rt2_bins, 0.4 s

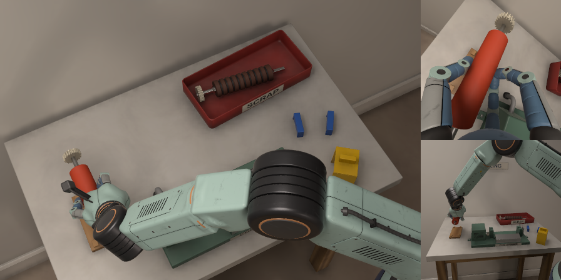R 668 -36 921, 50 -49 -72, -69 -73 2, 26, tips 0 -41 150, 7 10 143, -4 9 143. Base. Camera 284 392 2109, 14 -45 -88, -96 -29 -1

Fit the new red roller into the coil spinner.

0 100 113 141 130 146 180 236 128 128 128 128 128 128 128 128 128 128 128 128
